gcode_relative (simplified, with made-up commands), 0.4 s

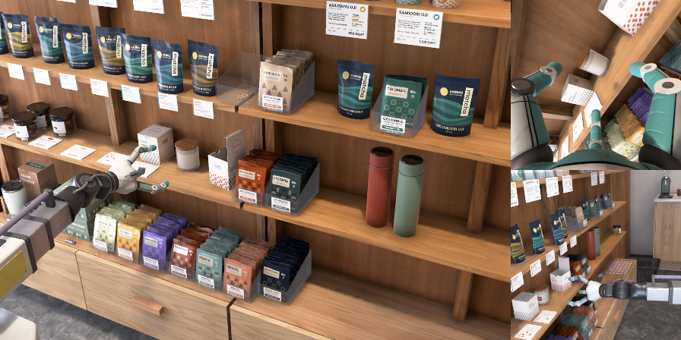R -9 801 82, 13 97 -19, -3 -19 -98, 108, tips 0 -62 147, 54 31 146, -54 31 146. Camera 1047 -436 955, -43 76 -49, 88 48 -3

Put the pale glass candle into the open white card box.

G91 G1 X-1.3 Y18.1 Z-1.1 A0.0 B0.0 C0.0 S108.7
